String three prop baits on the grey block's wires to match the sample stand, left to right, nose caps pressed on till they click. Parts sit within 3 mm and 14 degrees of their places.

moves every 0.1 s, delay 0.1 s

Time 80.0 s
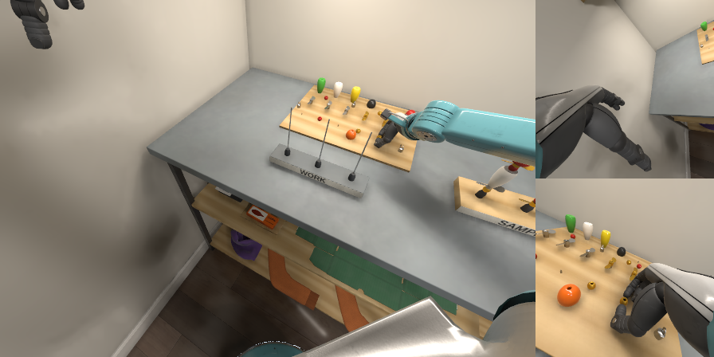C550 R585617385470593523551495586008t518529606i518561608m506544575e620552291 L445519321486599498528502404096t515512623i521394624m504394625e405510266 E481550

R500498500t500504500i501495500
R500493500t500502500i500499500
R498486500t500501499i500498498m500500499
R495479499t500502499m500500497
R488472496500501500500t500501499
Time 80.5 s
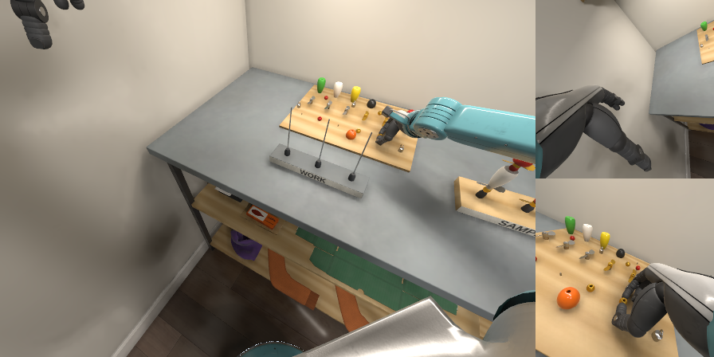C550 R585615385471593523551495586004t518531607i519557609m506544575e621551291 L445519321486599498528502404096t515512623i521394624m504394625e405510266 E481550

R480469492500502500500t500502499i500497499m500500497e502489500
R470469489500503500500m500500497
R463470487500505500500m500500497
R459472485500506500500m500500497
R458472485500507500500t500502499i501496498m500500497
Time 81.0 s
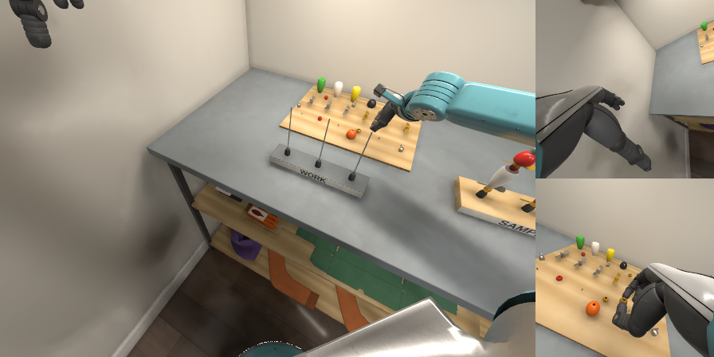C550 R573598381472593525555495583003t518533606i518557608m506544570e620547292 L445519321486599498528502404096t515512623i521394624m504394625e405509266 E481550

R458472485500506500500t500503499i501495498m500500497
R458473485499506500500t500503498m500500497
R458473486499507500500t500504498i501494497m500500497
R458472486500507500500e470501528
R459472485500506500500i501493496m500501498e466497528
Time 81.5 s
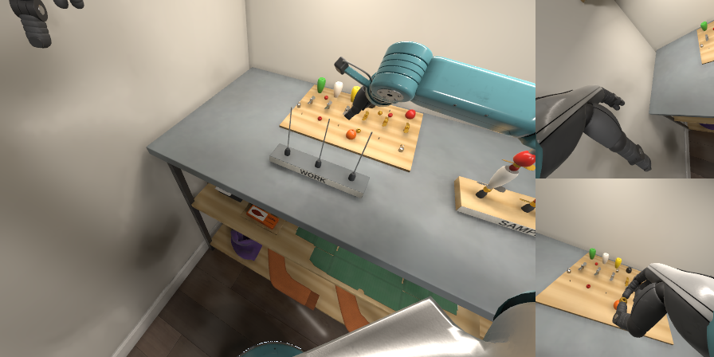C550 R551584373475593528565495576002t518533606i519557608m506544565e610550303 L445519321486599498528502404096t515512623i521394624m504394625e405509266 E481550

R459472485499506500500t500503498i501494497
R458474485499507500500t500501499i501496498e458491528
R457476485500507500500m500500501e458480525
R456481484500506500500m500499503e459467521
R457488485500505500500e461461516
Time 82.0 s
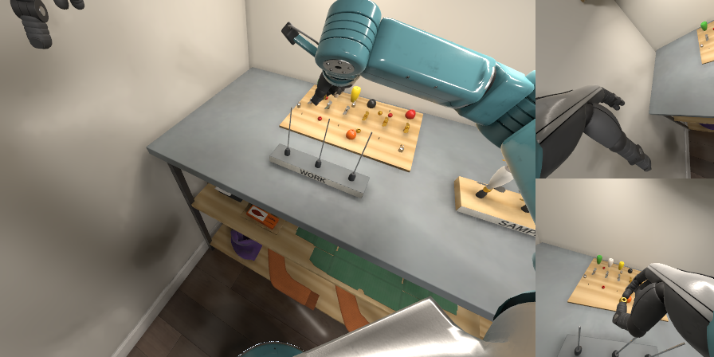C550 R529570365478592531574495568003t518533607i519557608m506545563e590546317 L445519321486599498528502404096t515512623i521394624m504394625e405509266 E481550

R467502490e469473510
R479513495e481488505
R492516500499500500500e495494501
R501511503e502495499
R504507503m500500501e503498499
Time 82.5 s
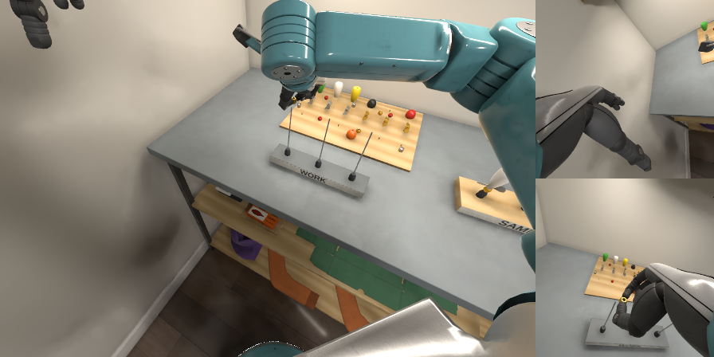C550 R515571360480593532577495564002t518533607i519557608m506544566e577534322 L445519321486599498528502404096t515512623i521394624m504394625e405510266 E481550

R503505502e503497499
hold
hold
hold
hold
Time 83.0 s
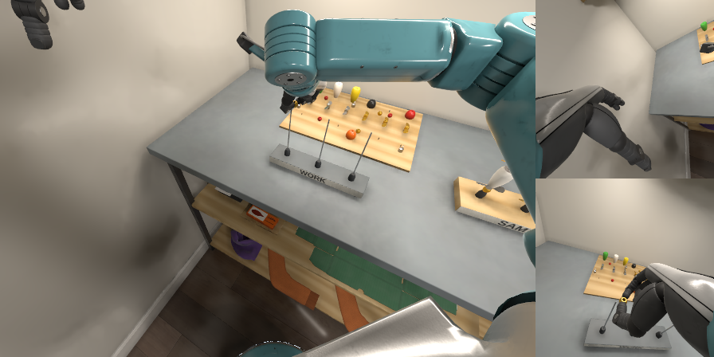C550 R516573362480593532577495564002t518533607i519557608m506544567e578533322 L445519321486599498528502404096t515512623i521394624m504394625e405510266 E481550

R499500503
R498500505
R497501506
R498503505
R499504503
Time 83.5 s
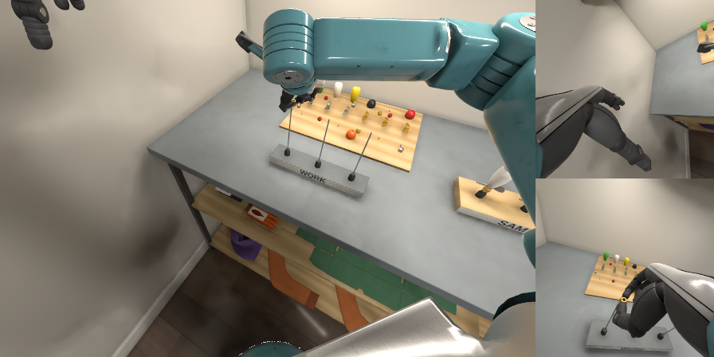C550 R515574363480593532577495564002t518533607i519557608m506544567e577533322 L445519321486599498528502404096t515512623i521394624m504394625e405510266 E481550

R499505501
R500506500
R500507500
R500510500
R500515500
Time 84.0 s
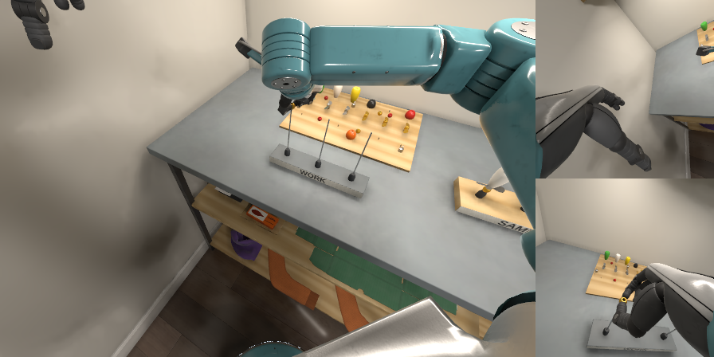C550 R515576364480593532577495564002t518533607i519557608m506544567e577535322 L445519321486599498528502404096t515512623i521394624m504394625e405510266 E481550

R500523500
R500531500e498513501
R500541500e499517500
R500546500e498521500
R500543500e497520499
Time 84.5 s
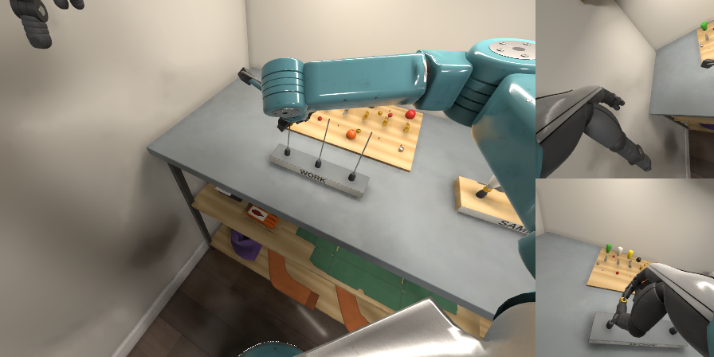C550 R515590364480593532577495564002t518533607i519557608m506544567e576541323 L445519321486599498528502404096t515512623i521394624m504394625e405510266 E481550

R500537500e497517499
R500525500
R500516499
R500508500
hold
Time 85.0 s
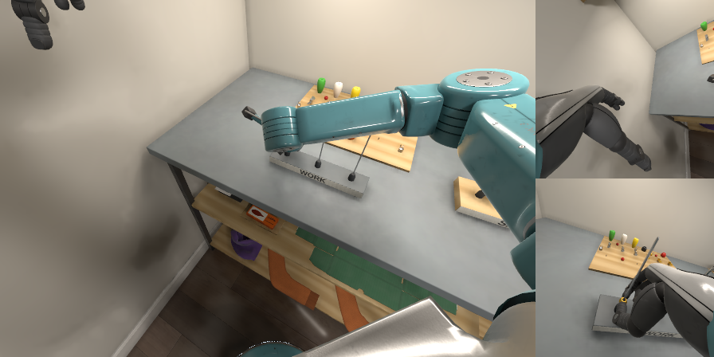C550 R515607364480593532577495564002t518533607i519557608m506544567e575549322 L445519321486599498528502404096t515512623i521394624m504394625e405510266 E481550

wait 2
Rt500500499i500498499
R500501500t499500500i500499500
Rt500499500i500501500
R500500500t500498500i500502500
R501494500t500497501i500502500
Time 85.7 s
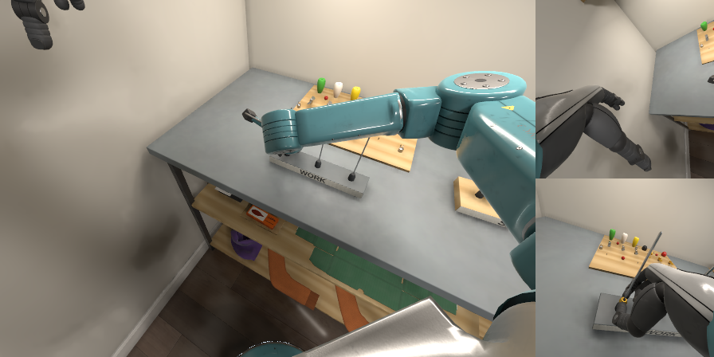C550 R515608364480593532577495564003t518532607i518558609m506544567e575549322 L445519321486599498528502404096t515512623i521394624m504394625e405510266 E481550

R501486500t500497501i500503500
R501475499t499493500i499510499m500500503
R501465498t499492499i499511499m500499505
R501455498t499495499m500500505e505477501
R502449498500501500500i499504500m500500504e505473500
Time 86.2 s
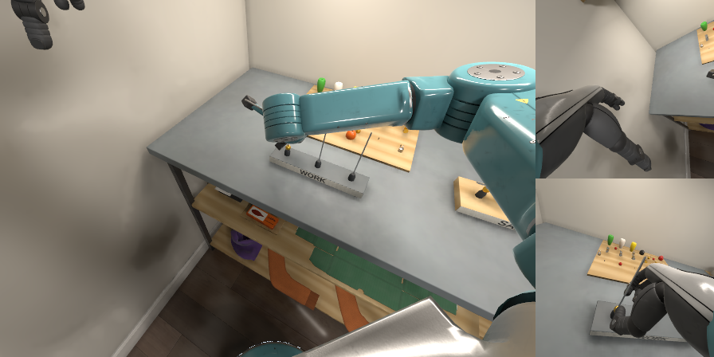C550 R515598364480593532577495564016t517525607i518567608m506544569e576545322 L445519321486599498528502404096t515512623i521394624m504394625e405510266 E481550

R502447498500504500500i499501500e500473500
R503448498500508500500m500500502e495469500
R508456503500513500500e493465499
R516465510500517500500e495466497
R525480518500519500500e498474496
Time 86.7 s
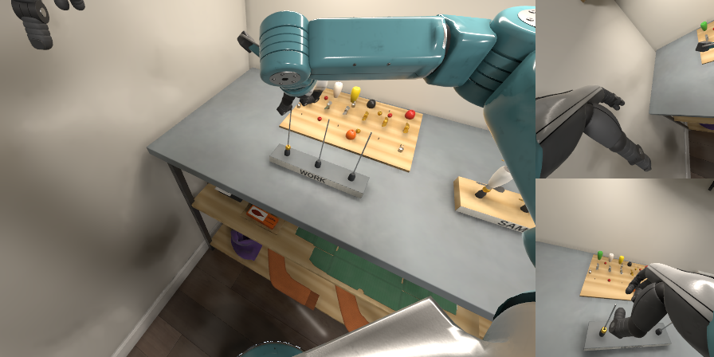C550 R517572363483592534583495555019t517523606i517571608m506544574e576530322 L445519321486599498528502404096t515512623i521394624m504394625e405510266 E481550

R531494522500520499500e500480496
R533502525500519499500e502485496
R532505524500516500500e502489497
R527504521500510500500e504495498
R521504515500505500500e506501499
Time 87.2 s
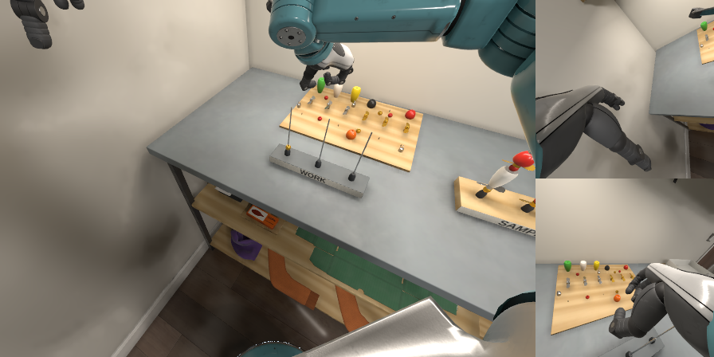C550 R533568374495593537597495525019t517523606i517571608m506544574e576520320 L445520321486599498528502404096t515512623i521394624m504394625e405510266 E481550

R512503508e504503500
Re502500500
R500499500
hold
hold
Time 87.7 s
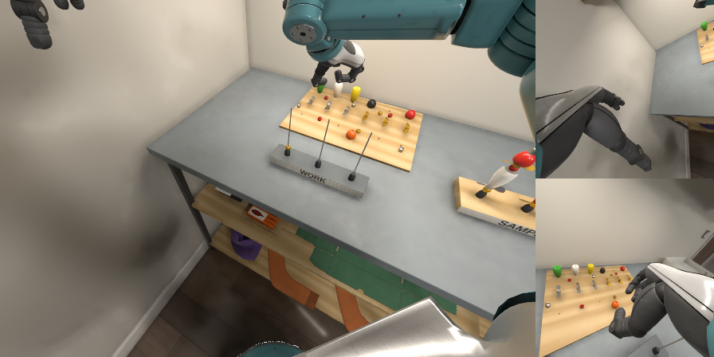C550 R539569379497593538598495521019t517523606i517571608m506544574e578519320 L445519321486599498528502404096t515512623i521394624m504394625e405510266 E481550

B504499500
B516495500
B531490500
B542486500
B546484500
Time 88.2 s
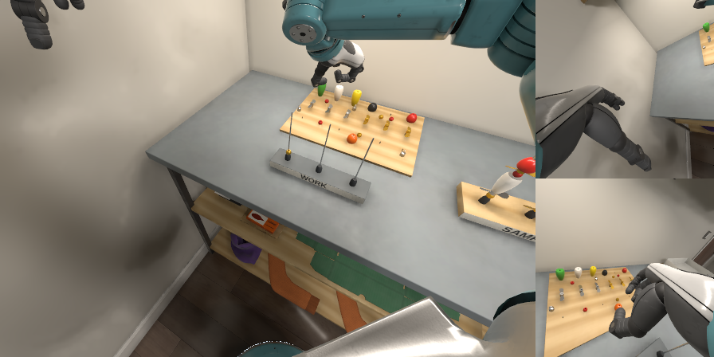C550 R539568379497592538598495521019t517523606i517571608m506544574e577520321 L445519321486599499528503404096t515512623i521394624m504394625e405510267 E481550

B543485500
B533489500
B518494500
hold
hold
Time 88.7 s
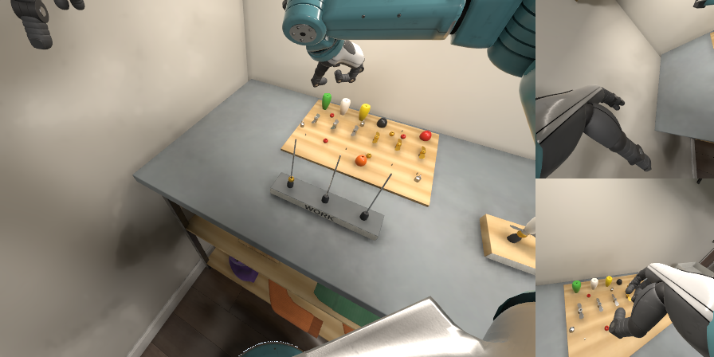C550 R539569378497593537598495521019t517523606i517571608m506544574e578519319 L445520321486599498528502404096t515512623i521394624m504394625e405509265 E481550

hold
hold
hold
hold
R501500500
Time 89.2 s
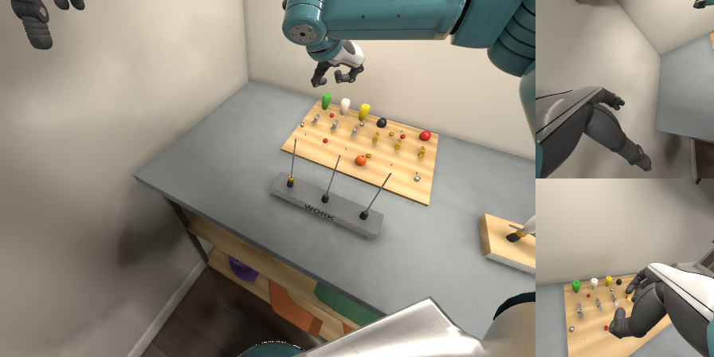C550 R539569379497593537598495521019t517523606i517571608m506544574e577519320 L445519321486599498528502404096t515512623i521394624m504394625e405510266 E481550

R505504504500501500500
R510510508500502500500
R514518512500506500500
R517525514500510500500
R517531516500514500500
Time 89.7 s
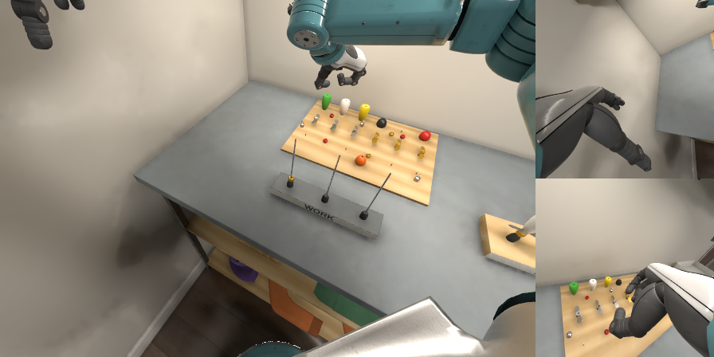C550 R542573382498593538598495517019t517523606i517571608m506544574e578522320 L445519321486599498528502404096t515512623i521394624m504394625e405510266 E481550

R517533517500517500500
R517534517501518500500
R517534516501518500500e476521507
R518535515501517500500
R519535514500515500500
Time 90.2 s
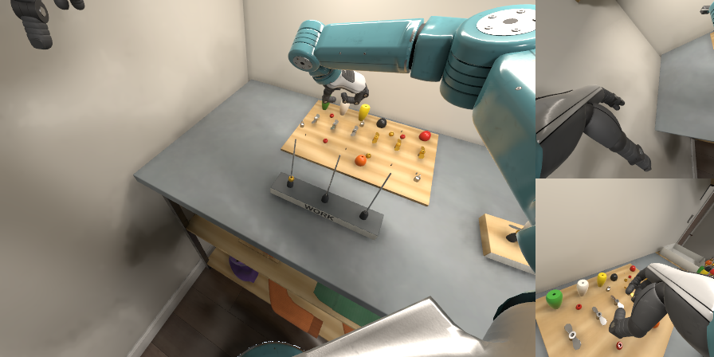C550 R552590390509593536599495487019t517523606i517571608m506544574e569533324 L445519321486599498528502404096t515512623i521394624m504394625e405510266 E481550

R519533509500509500500
R517528504501504499500
R513520500
R509513498500500500500
R505507498
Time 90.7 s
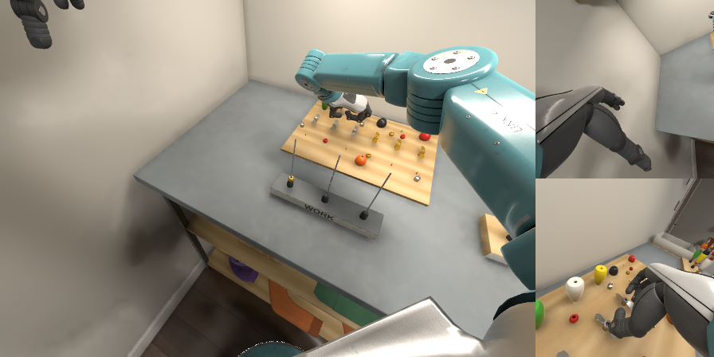C550 R561606394515592535596495472019t517523606i517571608m506544574e563543324 L445519321486599498528502404096t515512623i521394624m504394625e405510266 E481550

R503503499
R501501500
hold
hold
R500500500
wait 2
R508506495t501505500i501495500
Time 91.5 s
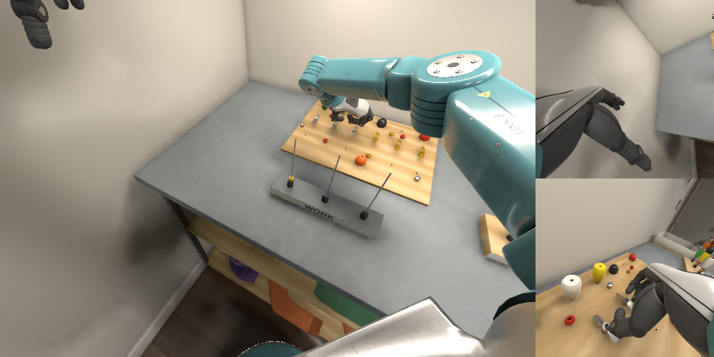C550 R562608394515593535596495473019t517523606i517571608m506544574e565544324 L445519321486599498528502404096t515512623i521394624m504394625e405510266 E481550

R515512491
R516516491i500495500
R511515494t500502500i500495500
R505511497i501495500
R501507499t500502500i501495500
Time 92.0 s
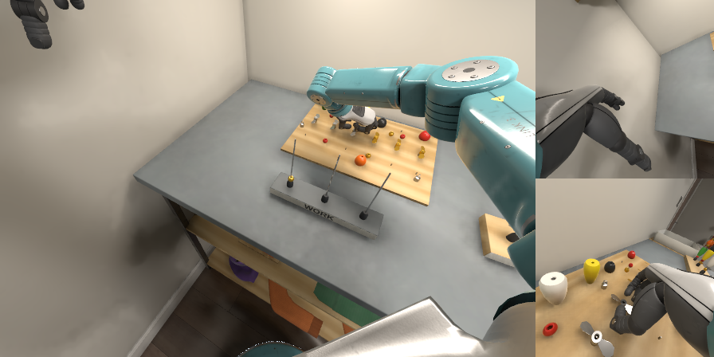C550 R568613390515593535596495473011t518528606i517565608m506544574e571546323 L445519321486599498528502404096t515512623i521394624m504394625e405510266 E481550

Rt500503500i501495500
Rt500504500i500495500
Rt500504500i500495500
R500499500t500504500i500495500
R500496500t500499500i500499500e499494501
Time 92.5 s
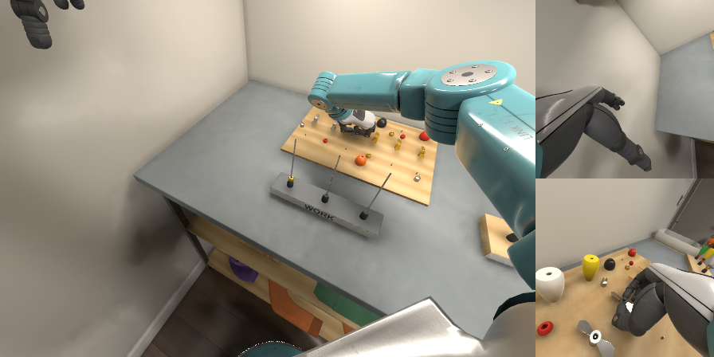C550 R568615390515593535596495473003t517532607i518557608m506544574e571547323 L445519321486599498528502404096t515512623i521394624m504394625e405510266 E481550

R500492500t500501498i500498498m500500499
R499485499t501504497i501496496m500500497
R497479496t501505497i501495497
R491473490500497500500i501496498m500500497
R486471483500493500500t500504498i501494497m500500497
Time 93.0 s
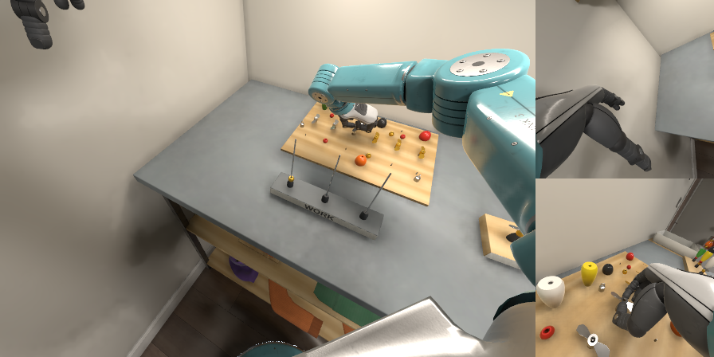C550 R568609390515593535596495473001t518533606i519556607m507544572e573543323 L445519321486599498528502404096t515512623i521394624m504394625e405510266 E481550

R484474481500487500500i501494497m500500497
R483480481500483500500m500500497
R483484482499482500500
R483485483499482500500m500500497e516485493
R483484483500481500500
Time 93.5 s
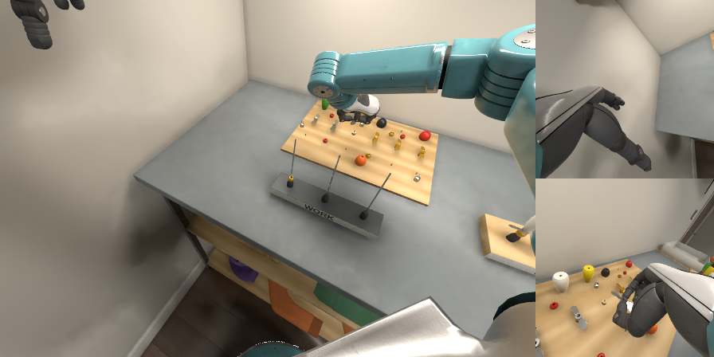C550 R559597380506592538600495496001t518534606i519557608m507544567e584534320 L445519321486599498528502404096t515512623i521394624m504394625e405510266 E481550

R482484483500481500500m500500497
R483485484500481500500
R483485484499481500500
R483485483499482500500m500501498
R483484483500482500500
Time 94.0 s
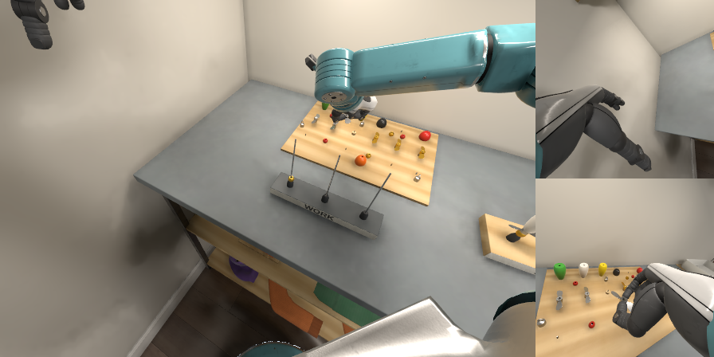C550 R550589371493593537595494530001t518534606i519557608m507544564e592528316 L445519321486599498528502404096t515512623i521394624m504394625e405510266 E481550

R483485482500481500500e511489492
R483485482500481500500e511490492
R483484481500481501500
R484485481499482500500
R484485480499482500500
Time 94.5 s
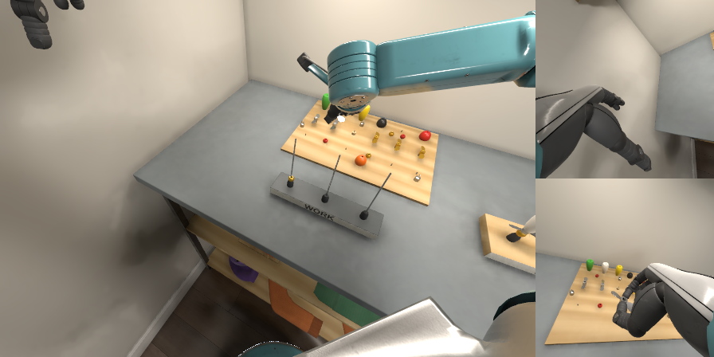C550 R540580362481592533580494560002t518534606i519557608m507545562e598524312 L445519321486599498528502404096t515512623i521394624m504394625e405510266 E481550

R484486479500481500500
R484486478500481500500
R483487478500481500500
R483489477499481501500e507495492
R482490476499481501500e507493492
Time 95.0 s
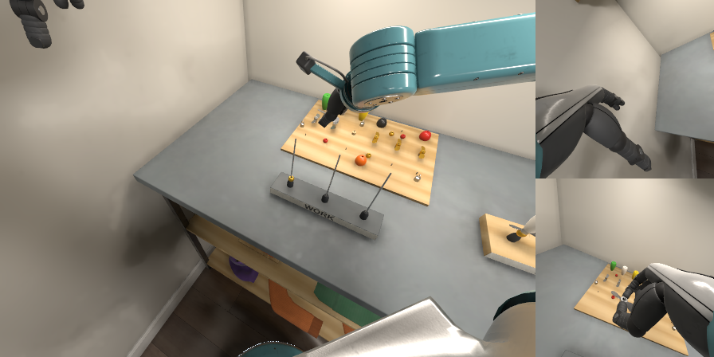C550 R531573350472593525555494584002t518534606i519557608m507545562e603522308 L445519321486599498528502404096t515512623i521394624m504394625e405509266 E481550

R480492475500482500500e504494496
R479495474500484500500
R479498477500489500500
R481503481499494500500
R489508491
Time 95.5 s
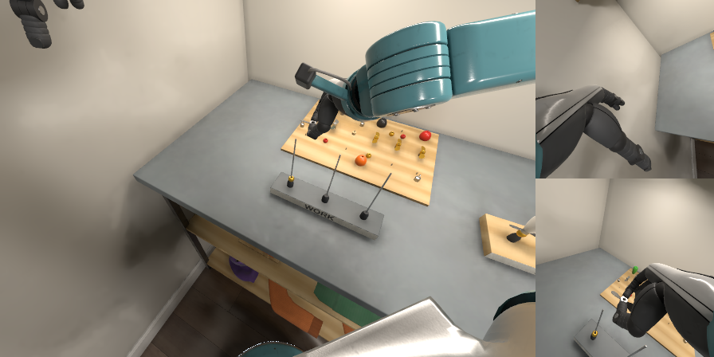C550 R521569337465592516528494596001t518534606i519557608m507545562e603519307 L445519321486599498528502404096t515512623i521394624m504394625e405509266 E481550

R497509501
R501507505
R501504503
R500502501
hold
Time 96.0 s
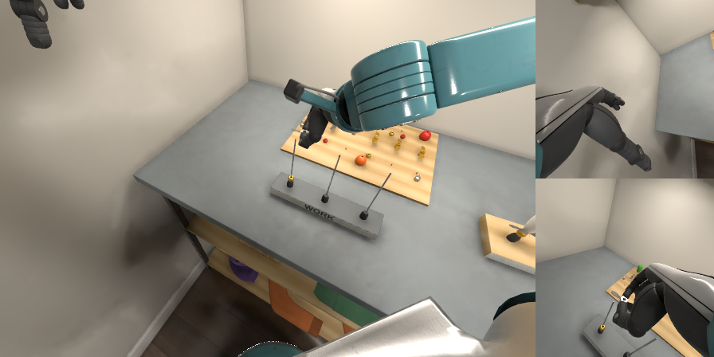C550 R518573336465593514526495596001t518534606i519557608m507545562e600520309 L445519321486599498528502404096t515512623i521394624m504394625e405509266 E481550

hold
hold
R496501501
R492502502
R491503502
R493504501
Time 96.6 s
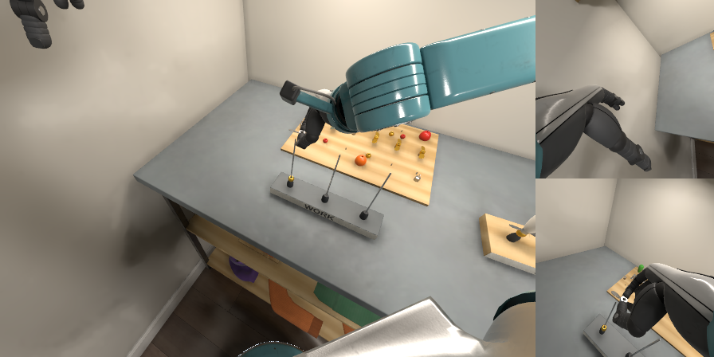C550 R517574336465593514526495596001t518534606i519557608m507545562e599520311 L445519321486599498528502404096t515512623i521394624m504394625e405509266 E481550

R496504500
R498504500
R499506500
R500507500
R500510500
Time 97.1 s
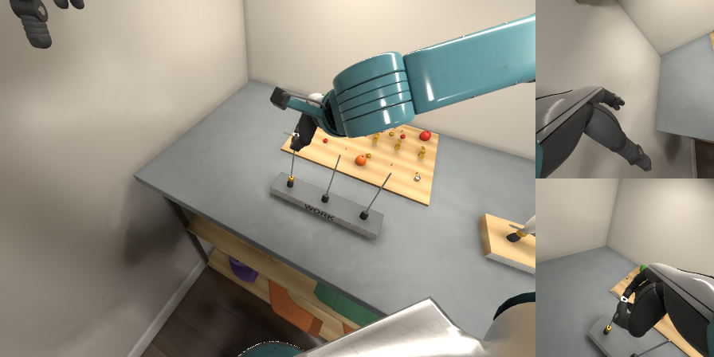C550 R514576336465593514526495596001t518534606i519557608m507545562e596521312 L445519321486599498528502404096t515512623i521394624m504394625e405509266 E481550

R500514500e498505503
R500521500e497506503
R500528500
R500537500t498503499i501493497
R500542500
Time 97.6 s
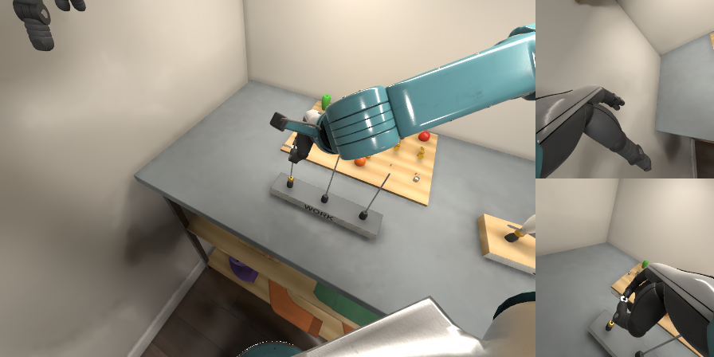C550 R514586337465593514526495596001t518534606i519557608m507545562e595525314 L445520321486599498528502404096t515512623i521394624m504394625e405510267 E481550

R500539499e493520507
R500533499e493515506
R500523499
R500514499
R500506499i501494496
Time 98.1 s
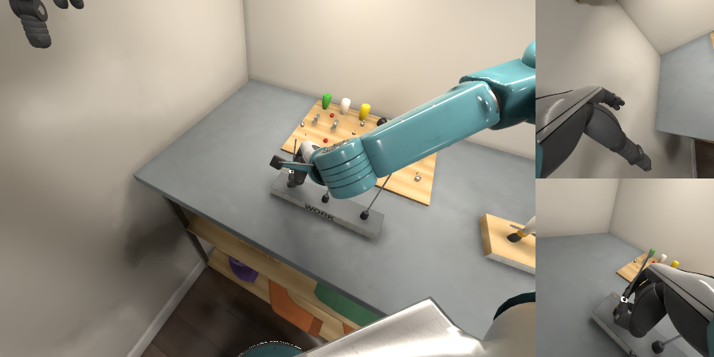C550 R515603336465593514526495596001t516534606i518556608m507545562e591534317 L445519321486599498528502404096t515512623i521394624m504394625e405509266 E481550

R500502499t501503498
Ri502493496
hold
Ri501493496
R500500500t500502499i500496498
